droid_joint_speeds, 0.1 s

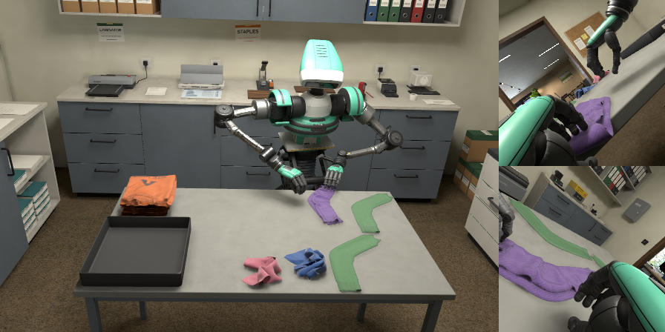R joints 92 86 -103 120 104 -15 -28, 490 -228 55, 28 25 -93, 68 63 38, 20, tips 15 29 124, 21 65 125, 4 65 125, -13 65 122, -28 68 110. L joints 48 47 -87 129 -35 -46 84, 406 -43 7, 50 -39 -77, -61 47 -64, 38, tips 15 -22 124, 21 -74 125, 4 -75 125, -13 -71 122, -28 -74 109. Torso joints 216. Base. Camera 2092 -903 1012, -87 23 -44, 25 97 3

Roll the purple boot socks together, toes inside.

[0.00, 0.00, 0.00, 0.00, 0.01, 0.00, -0.01, 0.78, 0.000, 0.000, 0.000, 0.000, 0.000, 0.000, 0.000, 0.000, 0.000, 0.000, 0.000, 0.000, 0.000, 0.000, 0.000, -0.35, -0.04, 0.12, -0.23, -1.06, 0.18, 0.62, 0.68, -0.004, 0.020, 0.013, 0.000, -0.003, 0.009, 0.000, 0.000, 0.000, 0.000, 0.000, 0.000, 0.000, 0.000, 0.000, 0.000, 0.000, 0.000, 0.00]
